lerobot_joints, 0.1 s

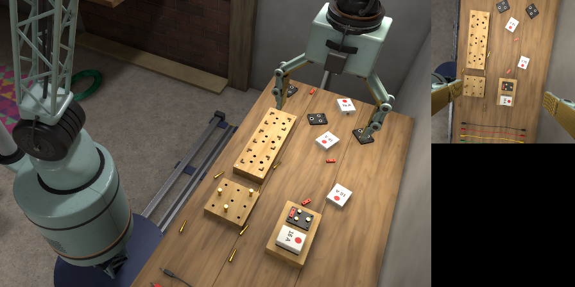R joints 69 16 98 0 66 -69, 269 -631 341, 0 0 -100, 0 -100 0, 176. Torso joints 50. Base. Camera -319 -694 886, 58 32 -75, 49 -87 0
{"j1.pos": 69.2, "j2.pos": 16.4, "j3.pos": 97.6, "j4.pos": 0.0, "j5.pos": 66.0, "j6.pos": -69.3, "grip.pos": 100, "t1.pos": 50.3, "forward.pos": 0.0, "left.pos": 0.0, "turn_left.pos": 0.0}

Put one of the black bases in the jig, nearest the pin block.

{"j1.pos": 69.2, "j2.pos": 16.4, "j3.pos": 97.6, "j4.pos": 0.0, "j5.pos": 66.0, "j6.pos": -69.3, "grip.pos": 77, "t1.pos": 50.3, "forward.pos": 0.0, "left.pos": 0.0, "turn_left.pos": 0.0}
